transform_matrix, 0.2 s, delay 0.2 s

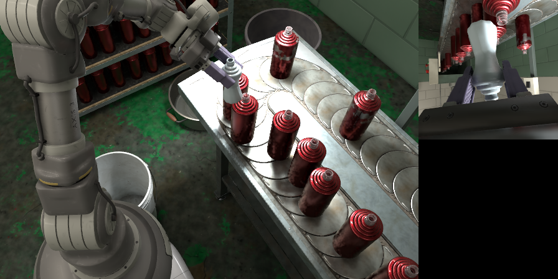R 476 153 1051, 46 -70 -55, 80 60 -10, 48. Camera 119 -348 1717, 27 47 -84, 85 -52 -2
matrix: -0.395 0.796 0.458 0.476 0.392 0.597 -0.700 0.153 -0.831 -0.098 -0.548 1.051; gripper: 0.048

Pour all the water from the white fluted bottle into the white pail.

matrix: -0.514 0.555 0.654 0.380 0.080 0.790 -0.607 0.218 -0.854 -0.260 -0.451 1.003; gripper: 0.038
